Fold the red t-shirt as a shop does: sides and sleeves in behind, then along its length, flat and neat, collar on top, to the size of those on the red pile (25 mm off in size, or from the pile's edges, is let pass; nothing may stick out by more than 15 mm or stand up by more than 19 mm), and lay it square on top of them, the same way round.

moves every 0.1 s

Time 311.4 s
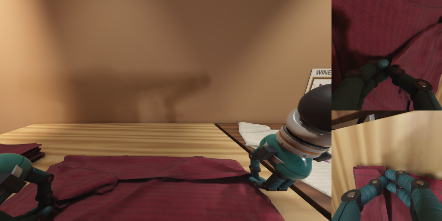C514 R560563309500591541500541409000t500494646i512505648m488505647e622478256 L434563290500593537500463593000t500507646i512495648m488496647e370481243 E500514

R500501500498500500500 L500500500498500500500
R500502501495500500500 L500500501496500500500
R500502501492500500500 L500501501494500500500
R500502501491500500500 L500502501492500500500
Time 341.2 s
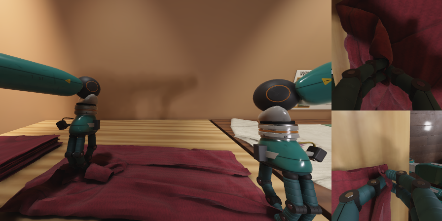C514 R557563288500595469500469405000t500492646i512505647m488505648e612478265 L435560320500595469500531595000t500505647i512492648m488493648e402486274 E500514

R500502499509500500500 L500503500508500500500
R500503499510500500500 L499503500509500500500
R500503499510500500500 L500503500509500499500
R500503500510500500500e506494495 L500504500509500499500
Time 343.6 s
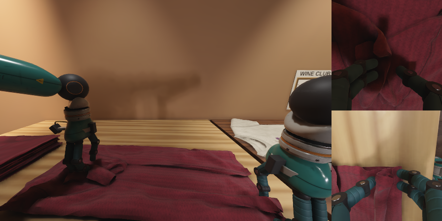C514 R557565292500599510500510401033t500475646i512524647m488524647e619475259 L435562323500600500500500600029t500524645i512477646m488478646e392483268 E500514

R500501508 L499492500
R501500510 L499491500
R501500510 L500491500
R500500509 L500491500
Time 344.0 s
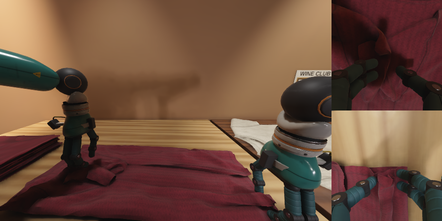C514 R557565296500599510500510401033t500475646i512524647m488524647e618476260 L435558323500600500500500600029t500524645i512477646m488478646e391481267 E500514

R500500509 L499491499
R500500510 L499491499
R500499509 L499491499
R501493507499500500500 L497491498
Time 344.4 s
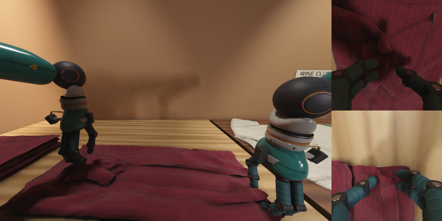C514 R557565300500600510500510400033t500475646i512524647m488524647e617476261 L435554323500600500500500600029t500524645i512477646m488478646e390479267 E500514

R502484506498500500500 L495490497
R502476504497500500500 L493488495
R501472502496500501500 L492486494
R501469501496500501500 L491485493
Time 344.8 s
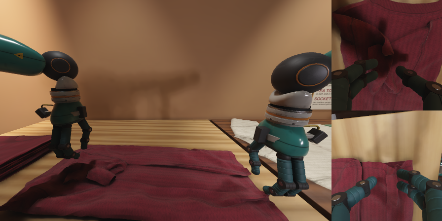C514 R558554301500600505500505400033t500475646i512524647m488524647e617471260 L432549321500600500500500600029t500524645i512477646m488478646e387476264 E500514

R502470500496500500500e501482498 L491485494
R502474499496500500500 L493488495
R502481498497500500500 L494491496500500500500
R502489499498500500500 L497494497
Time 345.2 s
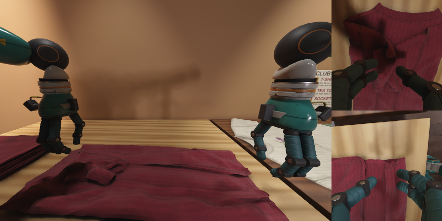C514 R559544301500600501500501400033t500475646i512524647m488524647e618465259 L429543318500600500500500600029t500524645i512477646m488478646e384472261 E500514

L499498499
R500500500
hold
hold
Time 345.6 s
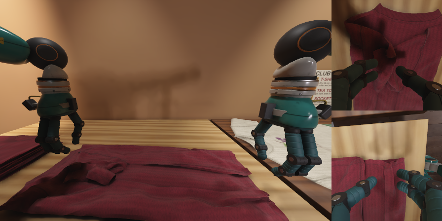C514 R559543301500600500500500400033t500475646i512524647m488524647e618465259 L429543318500600500500500600029t500524645i512477646m488478646e383472261 E500514

L501505496
L503510492
L504516490
L504520489
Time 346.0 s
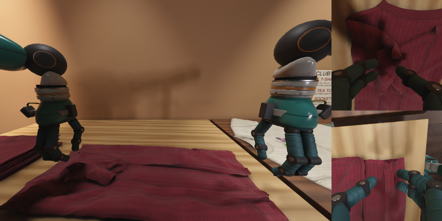C514 R559543301500600500500500400033t500475646i512524647m488524647e618465259 L430549315500600500500500600029t500524645i512477646m488478646e382474260 E500514

L504525489
L503527491
L502527494
L501525496
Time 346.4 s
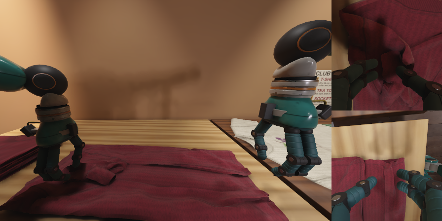C514 R559543301500600500500500400033t500475646i512524647m488524647e618465259 L431560312500600500500500600029t500524645i512477646m488478646e382479260 E500514

L501520498
L500516499e502504501
L500509499
hold
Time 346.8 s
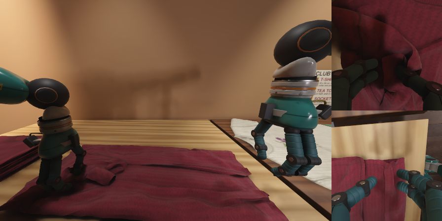C514 R559543301500600500500500400033t500475646i512524647m488524647e618465259 L431566311500600500500500600029t500524645i512477646m488478646e383482261 E500514

hold
hold
hold
L500500502t500495500i500504500m500504500
L500500503
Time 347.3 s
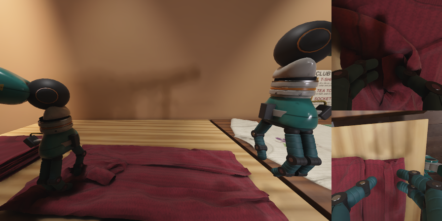C514 R559544301500600500500500400033t500475646i512524647m488524647e618465259 L431566312500600500500500600026t500522645i512479646m488479646e383482261 E500514

L500500503
L500500502t500495500i500504500m500504500
L500500502t500495500i500504500m500504500
L500500503
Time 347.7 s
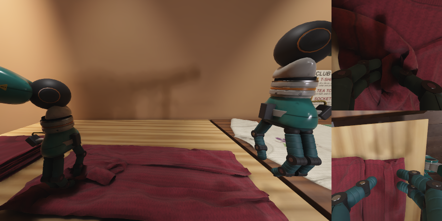C514 R559544301500600500500500400033t500475646i512524647m488524647e618465259 L431566313500600500500500600016t500516645i512483646m488483646e384482261 E500514

L500500503t500495500i500504500m500504500
L500500503t500495500i500504500m500504500
L500500503t500495500i500504500m500504500
L500500503t500495500i500504500m500505500
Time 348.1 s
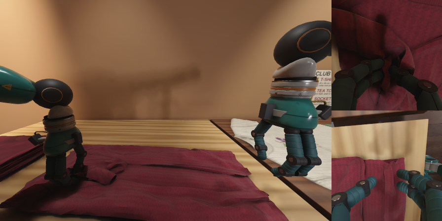C514 R559544301500600500500500400033t500475646i512524647m488524647e618465259 L431566314500600500500500600007t500511646i512487646m488487647e384482262 E500514

L500500502t500495500i500504500m500505500
L500500502t500495500i500504500m500505500
Lt500495500i500504500m500506500
L500500501t500495500i500505500m500506500
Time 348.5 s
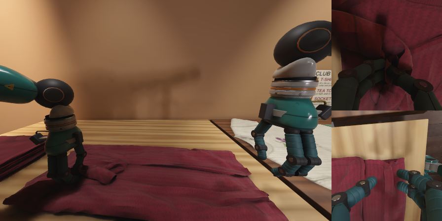C514 R559544301500600500500500400033t500475646i512524647m488524647e618465259 L431566315500600500500500600000t500507646i512490647m488491647e385482262 E500514

Lt500494499i500505500m500506499
Li500506500m500507499
Lt500498499i500507500m500508499
Li500508499m500503499
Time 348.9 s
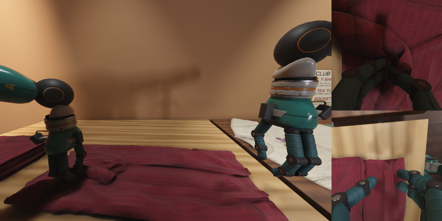C514 R559544301500600500500500400033t500475646i512524647m488524647e618465259 L431566315500600500500500600000t500507647i512492649m488493649e385482262 E500514

Lt500495498i500505498m500505498
L500498501t500483492i500512494m500513494
L501492503t500473485i500519489m500520489
L501487505t500469480i500524486m500525486
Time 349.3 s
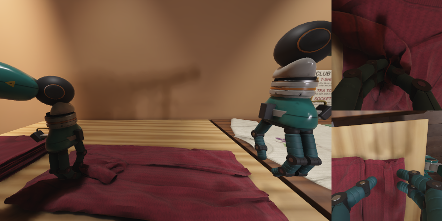C514 R559544301500600500500500400033t500475646i512524647m488524647e618465259 L432563315500600500500500600000t500506647i512493648m488494648e385482262 E500514

L501485506
L501488505
L501493503i500523487
hold
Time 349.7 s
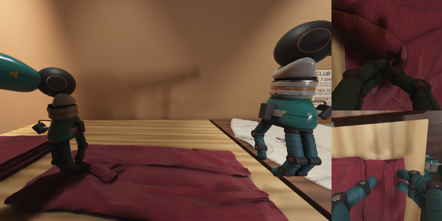C514 R559544301500600500500500400033t500475646i512524647m488524647e618465259 L432559317500600500500500600000t500505646i512494648m488495647e386480263 E500514

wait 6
Lt500471481
hold
L501499502
L502498505
L503498508
L504498510
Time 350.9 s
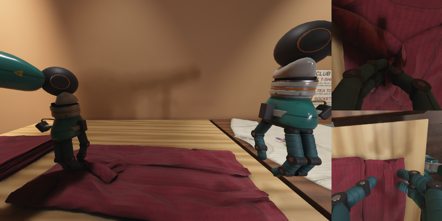C514 R559543301500600500500500400033t500475646i512524647m488524647e618465259 L432559319500600500500500600000t500505646i512494648m488495647e387480264 E500514

L505497512
L505497514
L505499514
L505500514
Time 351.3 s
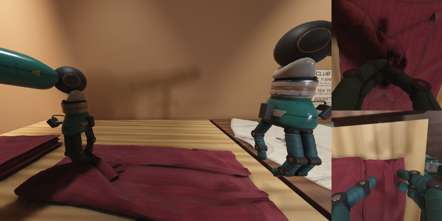C514 R559544301500600500500500400033t500475646i512524647m488524647e618465259 L435558325500600500500500600000t500505646i512494648m488495647e391481268 E500514

L505502514
L506503514
L506504513
L505504511
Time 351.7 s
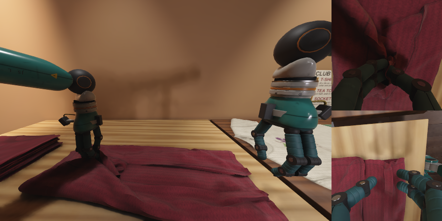C514 R559544301500600500500500400033t500475646i512524647m488524647e618465259 L437559331500600500500500600000t500505646i512494648m488495647e396482271 E500514

L504504509
L503503508
L502502505
hold
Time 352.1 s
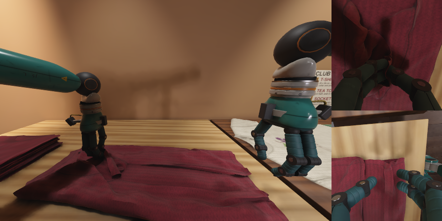C514 R559544301500600500500500400033t500475646i512524647m488524647e618465259 L438560334500600500500500600000t500505646i512494648m488495647e400484273 E500514

hold
hold
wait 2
L500503497
L499506495
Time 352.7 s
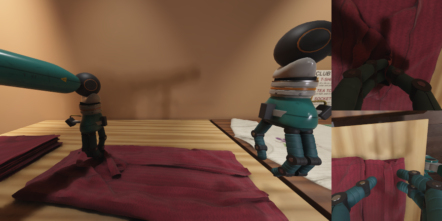C514 R559544301500600500500500400033t500475646i512524647m488524647e618465259 L438561333500600500500500600000t500505646i512493648m488495647e399484273 E500514

L498507494
L499506495
L500504497
L500502499
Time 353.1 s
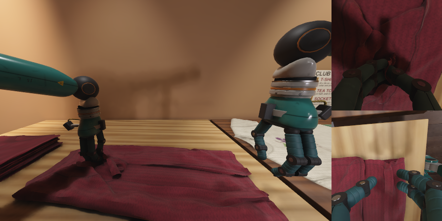C514 R559544301500600500500500400033t500475646i512524647m488524647e618465259 L438563332500600500500500600000t500505646i512493648m488495647e398485272 E500514

hold
hold
L500500501t500472482m500522488
L500500502t500483489i500513492m500512493
L501500503t500507497i500492497m500492498
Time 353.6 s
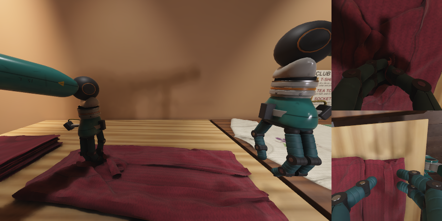C514 R559544301500600500500500400033t500475646i512524647m488524647e618465259 L438563332500600500500500600000t500505646i512493647m488494647e398485272 E500514

L501500504t500521499i500481499m500477499
L500500504t500526500i500477500m500477500
L500500503t500523501i500479501m500479501
L500500503t500511500i500490500m500490500
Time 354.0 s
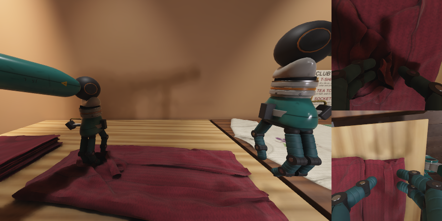C514 R559544301500600500500500400033t500475646i512524647m488524647e618465259 L438563334500600500500500600041t500530645i512471646m488472646e400485273 E500514

L500500503t500504500m500496500
L500500503
L500500503
L500500503
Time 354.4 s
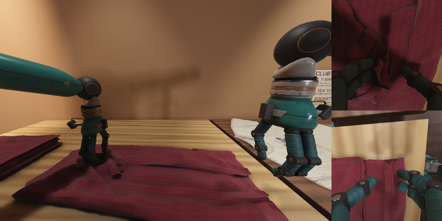C514 R559544301500600500500500400033t500475646i512524647m488524647e618465259 L438563335500600500500500600045t500532645i512470646m488470646e401486274 E500514

L500500503t500499500
L500500503
L500500503
L500500503
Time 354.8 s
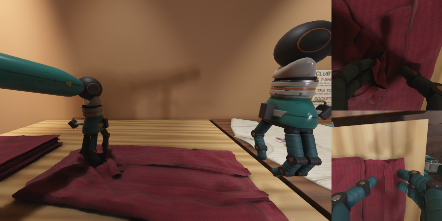C514 R559544301500600500500500400033t500475646i512524647m488524647e618465259 L438563336500600500500500600044t500531645i512470646m488470646e402486274 E500514

L500500503
L500500502
hold
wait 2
L500501502
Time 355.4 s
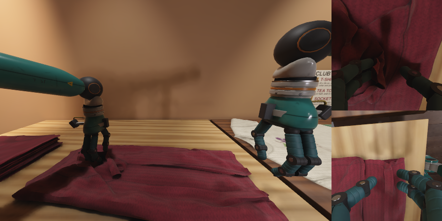C514 R559544301500600500500500400033t500475646i512524647m488524647e618465259 L438563337500600500500500600044t500531645i512470646m488470646e403486275 E500514

L501502504
L502503506
L502503508
L501502509
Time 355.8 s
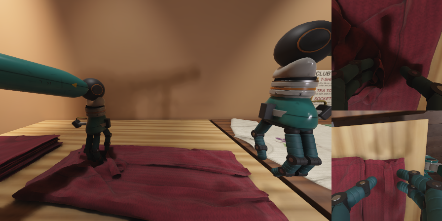C514 R559544301500600500500500400033t500475646i512524647m488524647e618465259 L438564340500600500500500600044t500531645i512470646m488470646e405487276 E500514

L502501510
L502500511
L503500511
L502500511
